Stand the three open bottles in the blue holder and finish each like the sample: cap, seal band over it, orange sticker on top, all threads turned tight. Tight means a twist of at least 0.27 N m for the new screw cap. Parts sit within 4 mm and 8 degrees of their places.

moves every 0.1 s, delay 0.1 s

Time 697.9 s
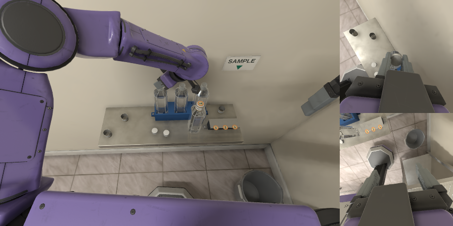C559 R595579298500600500600500495094e635566237 L490618356454581536562500579028e453531299 E503559

L499506500486500482500
L500505500487500483500
L501504499490500488500
hold
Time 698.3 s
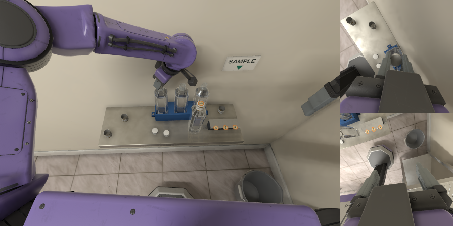C559 R596579298500600500600500495094e636566237 L491619355470593523562500579028e442534302 E503559

L501500500498500497500
L500500500
hold
hold
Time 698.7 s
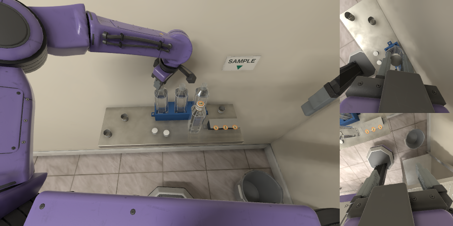C559 R596579298500600500600500495094e635566237 L491620356472594521562500579028e441535302 E503559

L500503500
L500506500500502500500
L501507500500513500500
L501506501500527500500e479506503
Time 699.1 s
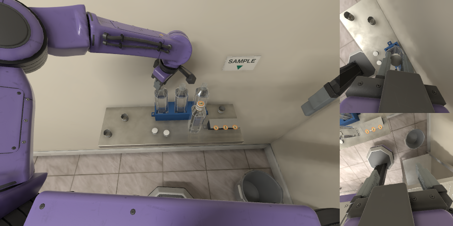C559 R596579298500600500600500495094e635566237 L491621356473594522562500578028e441535302 E503559

L501503501499545500500e463510503
L502502501500560500500
L502502501500571500500e441523502
L503502500500576500500
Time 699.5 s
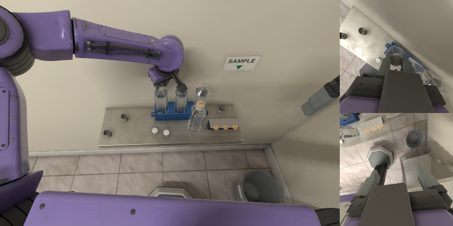C559 R596579298500600500600500495094e635566237 L491621356485594531591500542028e433537303 E503559

L503502500500579500500e439538499
L503502499500579500500
L503502499500579500500e454544496
L502502498500577500500
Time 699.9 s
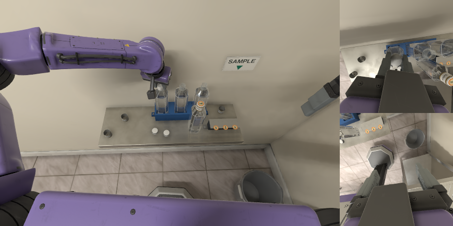C559 R596579298500600500600500495094e636566237 L492621356513594532593501462028e414546303 E503559

L502502498500572500500e478540500
L501502498500566499500
L501502498500554499500
L500502498500542499500
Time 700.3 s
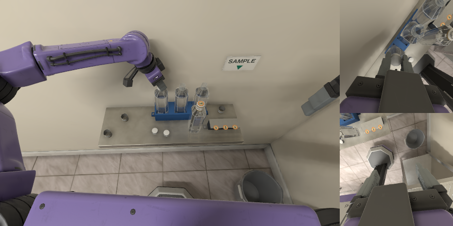C559 R596579298500600500600500495094e636566237 L493621355531594515542500409028e406558302 E503559

L500502499500526500500
L500502500500515500514
L500502500
hold
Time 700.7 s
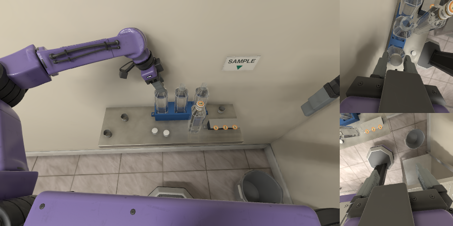C559 R596580298500600500600500495094e635566237 L493622355535594505513500401042e406562303 E503559

hold
L500499499500497500500
L500499500500481500500e496496497
L500500501500463500500
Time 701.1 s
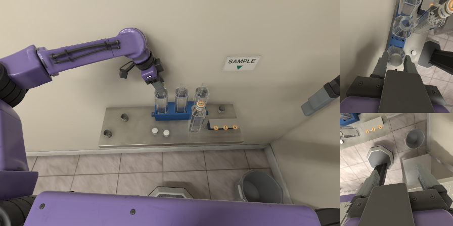C559 R596579298500600500600500495094e635566237 L493622355535594505513500401042e406562303 E503559

L499500502500443500500e501477496
L498500502500430500500
L498499502500423500500e521461500
L498499502500419500500
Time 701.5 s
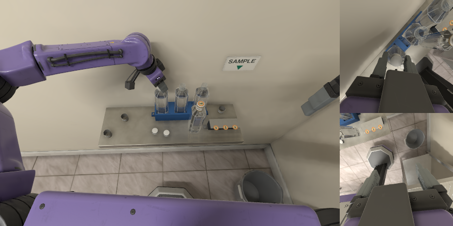C559 R596579298500600500600500495094e636566237 L493622356523594525573501431042e408554302 E503559

L497500502500418500500e546459504
L497500501501418500500
L496500501501417500500e561466502
L496499499501419500500e564472500
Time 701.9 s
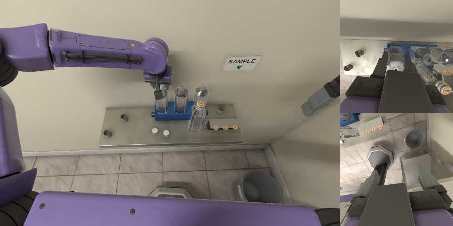C559 R596579298500600500600500495094e635566237 L492622356496594534599501511042e423541303 E503559

L496498499501426500500e558481499
L498498498501437500460e549488498
L499499499501457500460
L500499499501476500471
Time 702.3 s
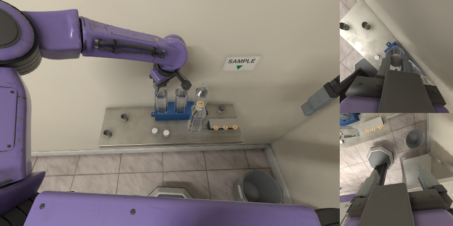C559 R595579298500600500600500495094e635566237 L491622355474594523568501573029e439536303 E503559

hold
L500500500501499500500
L500500501500513500500
L500500501500528500500e478503501
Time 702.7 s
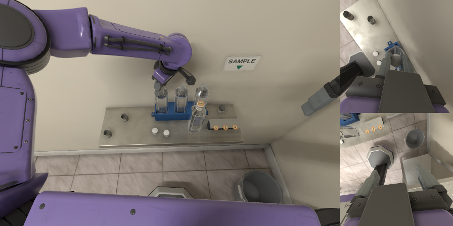C559 R596579298500600500600500495094e636566237 L491622355472594521562501578029e441536303 E503559

L501500501500546500500
L501500501500560500500e450514502
L502500501500570500500
L503500500500576499500e437531500
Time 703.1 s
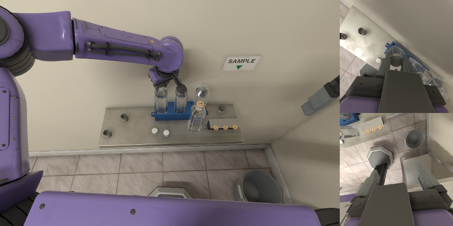C559 R596579298500600500600500495094e635566237 L491622356488594532595501532029e428539303 E503559

L503500500500578499500
L503500499500579500500e445541496
L503500499500578500500
L502500498500576500500e466542497
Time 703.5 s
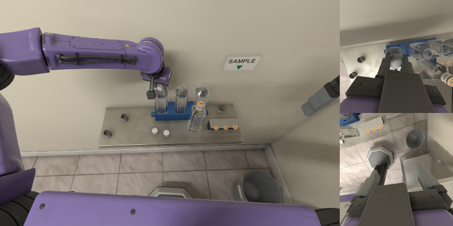C559 R596579298500600500600500495094e636566237 L492622356513594532592500461029e414546303 E503559

L501500498500572500500
L501500498501567499500
L500500498500555499500e496525503
L500500498500542500500
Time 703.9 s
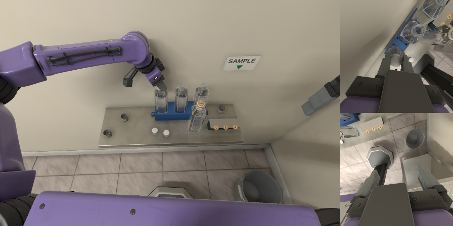C559 R596579298500600500600500495094e635566237 L493622355533594512534500406029e405560302 E503559

L500500498500525500500
L500500499501513500500
hold
hold
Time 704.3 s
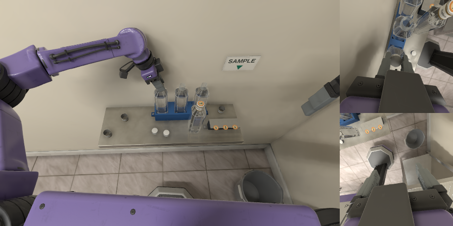C559 R596579298500600500600500495094e635566237 L493622355535594505513500401029e406563303 E503559

hold
hold
L500500500500500500513
hold
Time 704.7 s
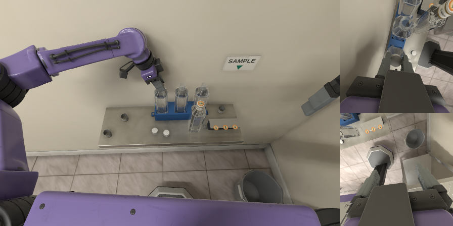C559 R596579298500600500600500495094e635566237 L493622355535594505512500401037e406563303 E503559

hold
hold
L500500500500490500500
L500500501500473500500e497491497
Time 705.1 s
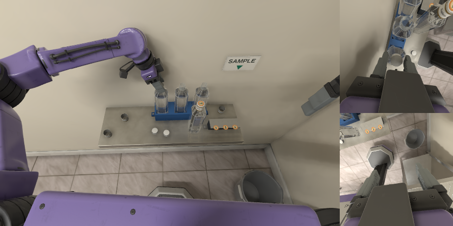C559 R596579298500600500600500495094e635566237 L493622355535594505512500401042e406563303 E503559

L499500502500453501500
L499499502500436500500e504471496
L498499502500426500500
L498499501500421499500e527459501
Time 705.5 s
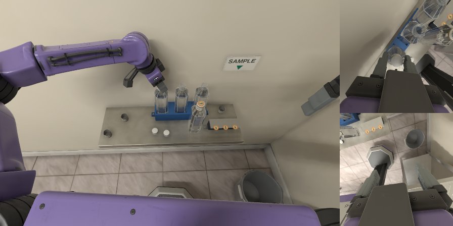C559 R596579298500600500600500495094e636566237 L493622355528594520557501418042e406558302 E503559

L497499501500419499500
L496500501500418500500e551460504
L496500501501417500500e560463503
L496499500501417500500e565470502
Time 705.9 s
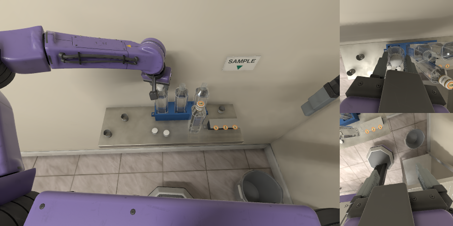C559 R596579298500600500600500495094e635566237 L492622356504594534599500488042e416545303 E503559

L497499500501422500500e563476499
L497498499501430500500
L498499499501447500460e543491498
L499499499501467500460
